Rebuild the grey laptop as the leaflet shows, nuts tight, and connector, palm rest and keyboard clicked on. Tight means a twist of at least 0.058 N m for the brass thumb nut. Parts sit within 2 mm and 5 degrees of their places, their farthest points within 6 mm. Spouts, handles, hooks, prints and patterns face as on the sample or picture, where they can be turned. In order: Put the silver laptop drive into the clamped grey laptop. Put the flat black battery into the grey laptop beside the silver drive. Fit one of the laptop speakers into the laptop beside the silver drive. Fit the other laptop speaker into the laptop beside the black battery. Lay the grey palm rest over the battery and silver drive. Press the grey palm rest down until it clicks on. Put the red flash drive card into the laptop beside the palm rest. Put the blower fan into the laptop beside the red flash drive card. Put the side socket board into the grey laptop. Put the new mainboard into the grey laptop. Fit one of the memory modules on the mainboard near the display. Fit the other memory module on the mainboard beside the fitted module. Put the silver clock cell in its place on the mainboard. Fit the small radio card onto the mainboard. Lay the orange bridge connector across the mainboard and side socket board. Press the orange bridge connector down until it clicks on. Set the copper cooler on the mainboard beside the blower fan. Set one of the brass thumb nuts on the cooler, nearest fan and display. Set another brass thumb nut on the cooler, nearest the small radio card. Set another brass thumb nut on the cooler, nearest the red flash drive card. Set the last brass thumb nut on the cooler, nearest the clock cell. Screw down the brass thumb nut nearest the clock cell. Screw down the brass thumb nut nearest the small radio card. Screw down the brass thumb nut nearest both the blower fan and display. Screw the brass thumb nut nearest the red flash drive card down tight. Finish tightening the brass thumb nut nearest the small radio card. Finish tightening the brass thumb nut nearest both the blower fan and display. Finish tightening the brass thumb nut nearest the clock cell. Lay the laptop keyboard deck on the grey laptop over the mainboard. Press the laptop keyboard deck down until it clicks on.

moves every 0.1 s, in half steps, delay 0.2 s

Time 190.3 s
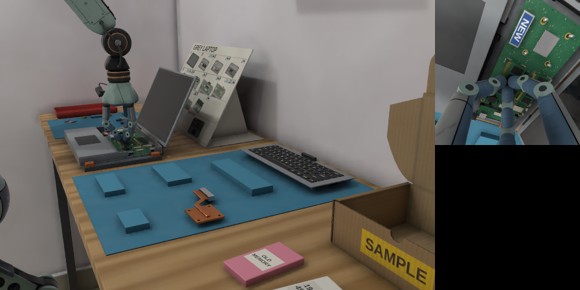C516 R434574537500600500593500536001t500491646i506504645m493504645e379447519

R500504500
R500508500
R500510500
R500500500i501501501
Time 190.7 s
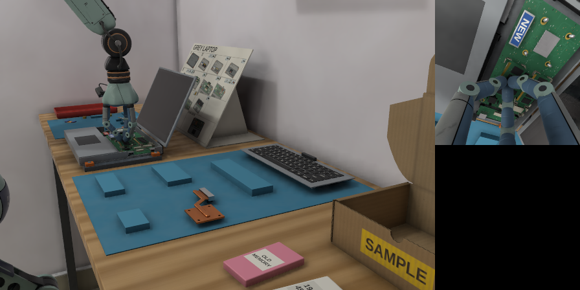C516 R434575537500600500593500536003t500490646i508504646m492505646e379447519

Rm499500501
hold
Ri501501501
hold
Ri502501501
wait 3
R499502499500496500500i502502501
R499502499500492500500
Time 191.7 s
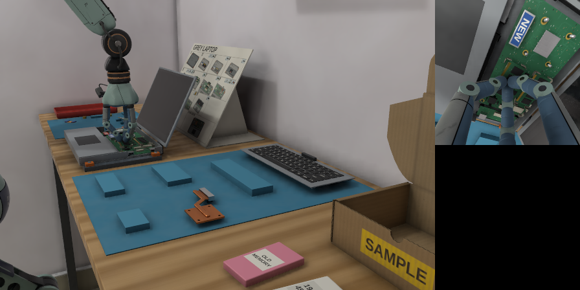C516 R434575537500600500593500536003t500490646i508504646m492505647e379447519

R499502499500490500500
R497502497500490500500i502501501
R497502497500490500500
R497502497500488500500i502500501
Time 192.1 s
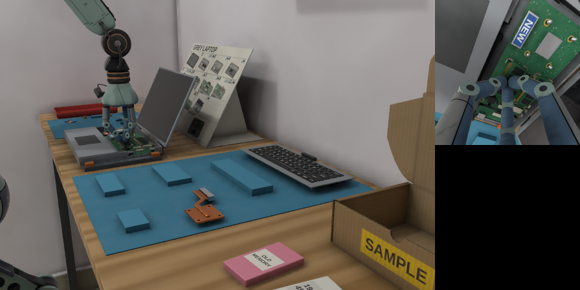C516 R434575537500600500591499541004t500490646i508506646m491505647e379447519

R499502499500488500500
R500502497500490500500i502499501
R500502497499496501500
R501502499499504501500i502499501
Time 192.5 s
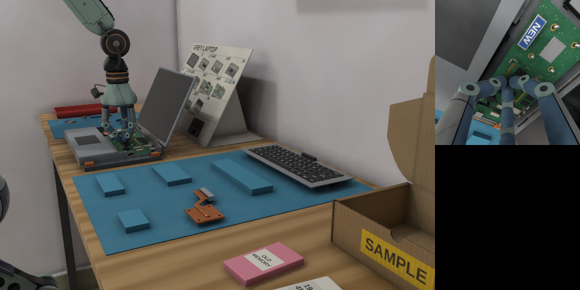C516 R433575536500600501587499549004t500490646i508506646m491505647e378446518

R503502500
R501502501
R500502503
R497500503
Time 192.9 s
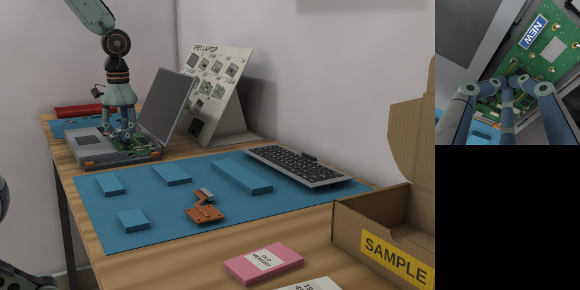C516 R434575536500600500588500548004t500490646i509505647m491505647e379447518

R497502500
R497502497
R500502497
hold
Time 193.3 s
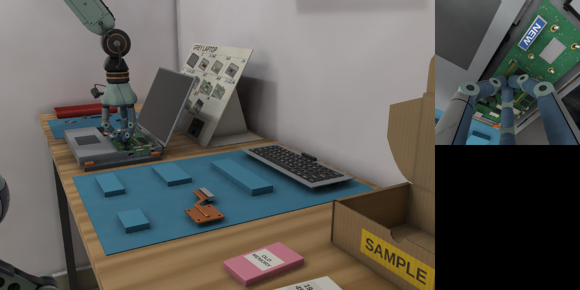C516 R433575537500600500588500548004t500490646i509505647m491505647e378446518

hold
R501498499i501501501
R501494499t500494500i506504501m495503500
R504488496t500493500i507505500m494504500
R507482493i504503499
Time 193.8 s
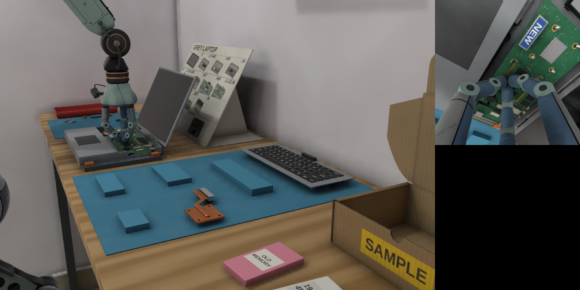C516 R433575536500600500588500548005t500490646i510505647m491505647e378446518

R510482488
R512486484
R512490486
R510492491
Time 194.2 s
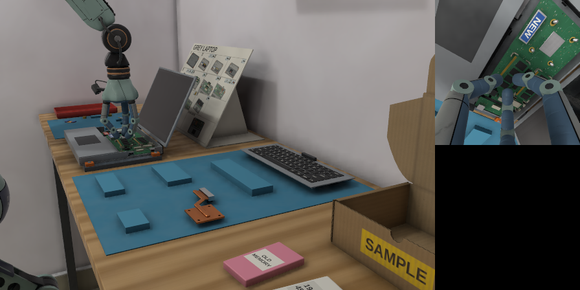C516 R435571534500600500588500548018t500483646i515508647m486508647e377446517

hold
hold
hold
Rt500497501i503502501m497502501
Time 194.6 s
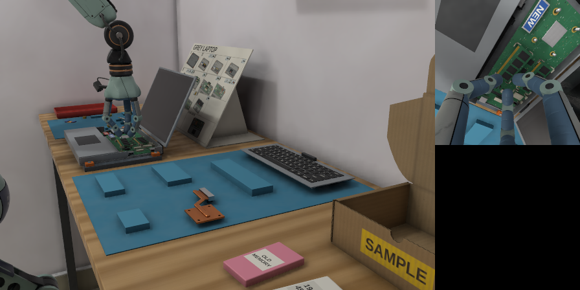C516 R437570532500600500588500548018t500483646i515508646m485509647e377445517

Rt500481505i516509505m484509505
Rt500461506i536521506m464521506
Rt500449501i547528500m452527500
Rt500455495i540524495m459523494
Rt500471493
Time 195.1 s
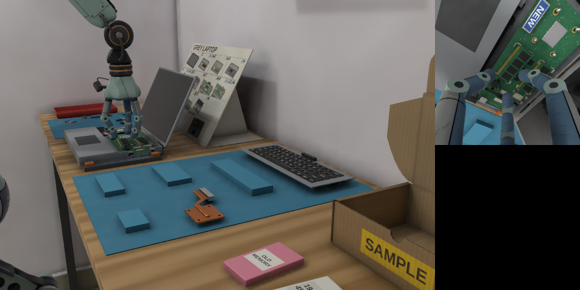C516 R437570532500600500588500548073t500455653i539522653m462522653e377445517

Rt500487496i511506496
hold
hold
Rt500505501i497498500m504498500
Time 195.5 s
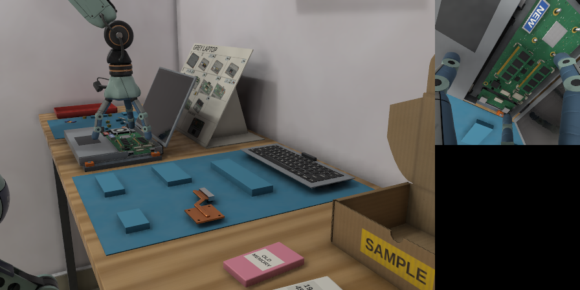C516 R437570532500600500588500548142t500417646i570541647m430540647e377445517

Rt500507500m505497500
R500502500i497498500m505498500
Rt500503499i497498499m504498500
Rt500503500i497498499m504498500
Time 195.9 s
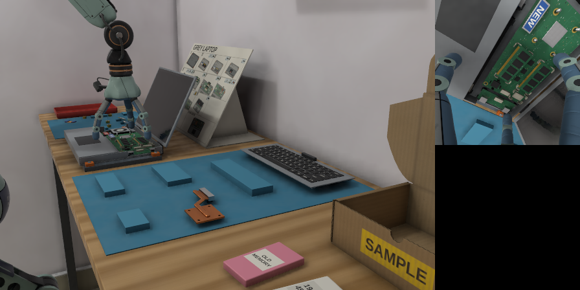C516 R437570532500600500588500548137t500424647i567539647m434538647e377446517

Rt500503500i497498500m504497500
Rt500503500i496498500m504498500
Rt500503500i496497500m504498500
Rt500503500i496498500m504498500
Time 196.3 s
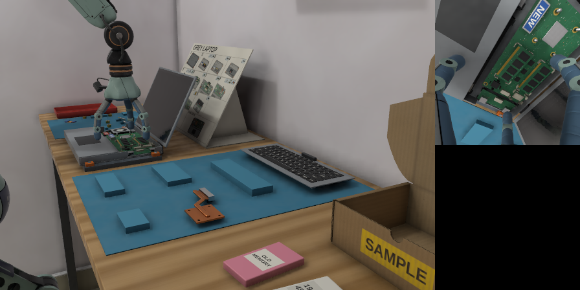C516 R437570532500600500588500548127t500427647i563536647m440535647e377446517

Rt500503500i496498500m504498500
Rt500503500i496498500m504497500
Rt500503500i496498500m504497500
Rt500504500i496497500m504497500
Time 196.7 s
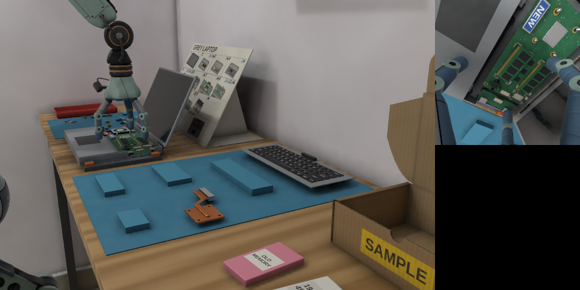C516 R437570532500600500588500548117t500431647i558533647m444532647e377446517

Rt500504500i496497500m504498500
Rt500504500i496497500m505498500
Rt500504500i496498500m505498500
Rt500504500i495498500m504497500
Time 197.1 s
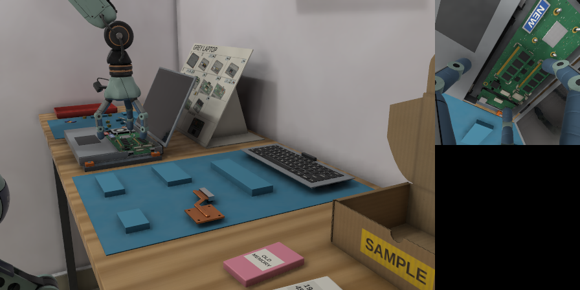C516 R437570532500600500588500548106t500436647i553530647m449529647e377446517

Rt500504500i495498500m504497500
Rt500504500i496498500m504497500
Rt500504500i496497500m505498500
Rt500504500i496497500m505498500
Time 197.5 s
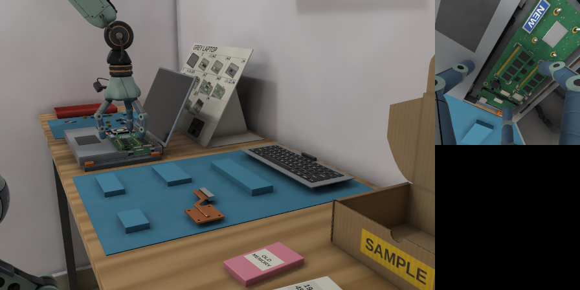C516 R437570532500600500588500548095t500441647i548528647m454526647e377446517

Rt500504500i496497500m504498500
Rt500504500i495498500m504497500
Rt500504500i495498500m504497500
Rt500504500i496498500m504497498
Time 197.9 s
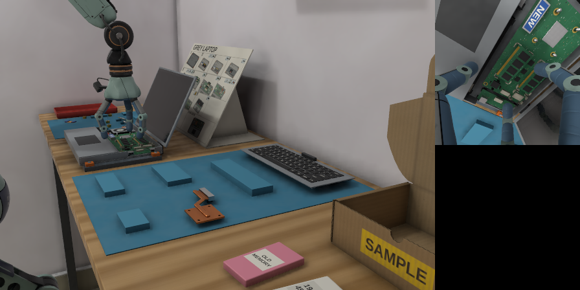C516 R437570532500600500588500548085t500446647i543525647m459524647e377446517

Rt500505500i496497499m504498496
Rt500505500i496497498m505497494
Rt500505500i496497497m504498494
Rt500505499i495497494m504498494
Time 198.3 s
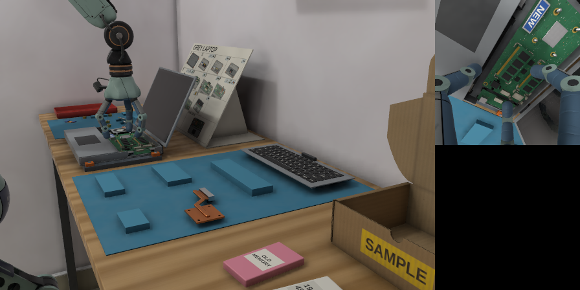C516 R437570532500600500588500548072t500452647i538522646m465520643e377446517

Rt500505497i496498494m504498494
Rt500505496i496498494m504498494
Rt500505494i496498494m504498496
Rt500505494i496498494m504497498
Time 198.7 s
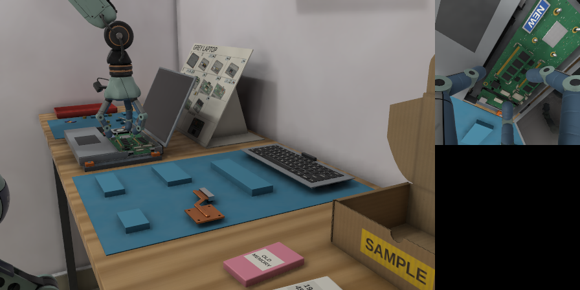C516 R437570532500600500588500548059t500458644i532518639m471517635e377446517

Rt500505494i496498496m504497499
Rt500504495i496498498
Rt500504495i496498499m505498499
Rt500504496i496497499m505498500
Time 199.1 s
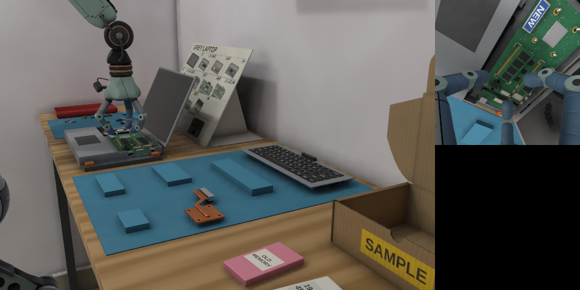C516 R437570532500600500588500548047t500465636i527516633m475514633e377446517

Rt500504498i495497500m504498500
Rt500504499m504498500
Rt500503500i496498500m504497500
Rt500502500i495497500m504497500
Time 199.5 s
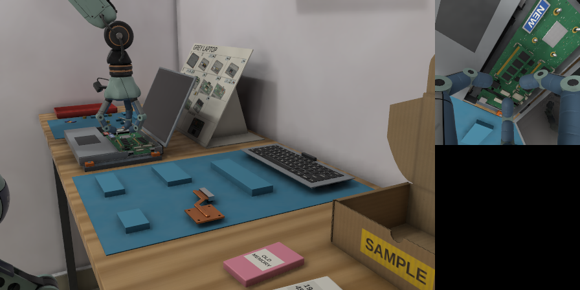C516 R437570532500600500588500548036t500470633i522513633m480512633e377446517

Rt500506500m504497500
Ri496497500m504498500
Rt500505500i495497500m504498500
Rt500505500m504498500
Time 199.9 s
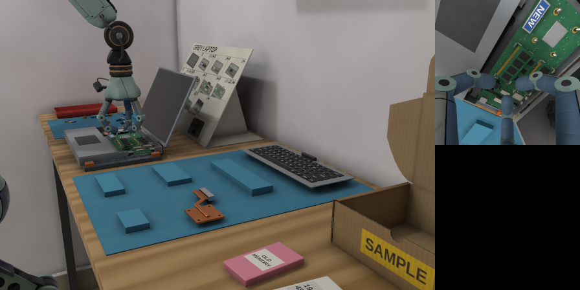C516 R437570532500600500588500548025t500476633i517510633m485509633e377446517

Rt500505500i495498500m504498500
Rt500505500i495498500m504498500
Rt500505500i495497500m504498500
Rt500505500i495497500m504497500
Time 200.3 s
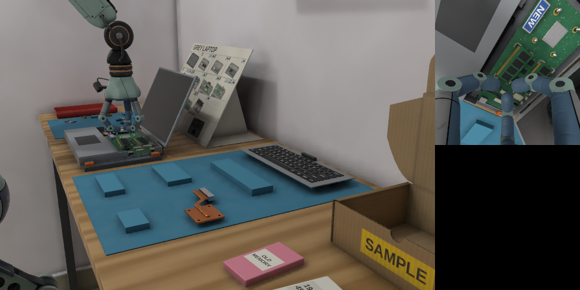C516 R437570532500600500588500548014t500481633i512507633m489506633e377446517

Rt500505500i495497500m504497500
Rt500505500i495497500m505497500
R499500501t500505500
R499502501t500505500i497498499
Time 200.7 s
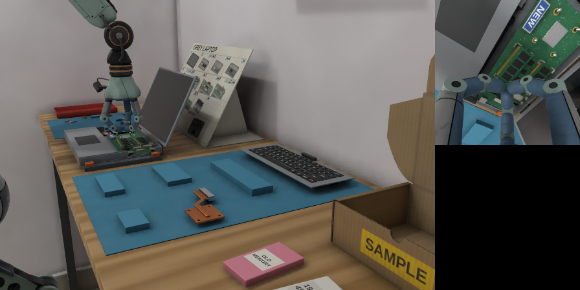C516 R437570532500600500588500548002t500488633i507504634m493503633e377446517

R499504501t500505500
R500504503t500506499
R498504504t500503498i494497496m506497496
Rm506497496
